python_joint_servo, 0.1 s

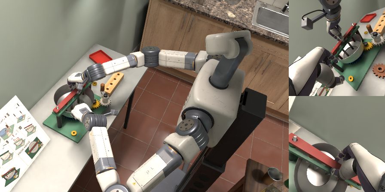R joints 70 4 -76 69 31 -77 68, 679 46 178, 5 0 -100, 100 -7 5, 11, tips 16 29 124, 15 65 126, 7 45 63, -10 43 56, -22 42 51. L joints 48 61 -59 117 51 -43 24, 547 185 198, 22 -14 -97, -80 54 -26, 27, tips 15 -18 124, 15 -76 125, 6 -43 74, -10 -40 66, -21 -39 60. Torso joints 765. Base. Camera 154 828 1227, 14 -66 -74, -91 -38 17
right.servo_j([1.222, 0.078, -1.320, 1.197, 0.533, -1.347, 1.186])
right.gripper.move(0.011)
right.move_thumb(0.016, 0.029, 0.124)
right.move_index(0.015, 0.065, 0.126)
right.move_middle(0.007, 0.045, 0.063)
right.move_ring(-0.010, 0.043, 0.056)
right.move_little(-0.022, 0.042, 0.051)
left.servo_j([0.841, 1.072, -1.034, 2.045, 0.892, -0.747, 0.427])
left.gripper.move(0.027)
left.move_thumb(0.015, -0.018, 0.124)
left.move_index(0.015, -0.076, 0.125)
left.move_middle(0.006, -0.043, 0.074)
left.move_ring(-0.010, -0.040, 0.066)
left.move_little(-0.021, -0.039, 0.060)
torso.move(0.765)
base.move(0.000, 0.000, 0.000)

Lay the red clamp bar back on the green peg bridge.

right.servo_j([1.222, 0.078, -1.320, 1.199, 0.533, -1.348, 1.188])
right.gripper.move(0.014)
right.move_thumb(0.016, 0.026, 0.124)
right.move_index(0.015, 0.068, 0.126)
right.move_ring(-0.011, 0.043, 0.056)
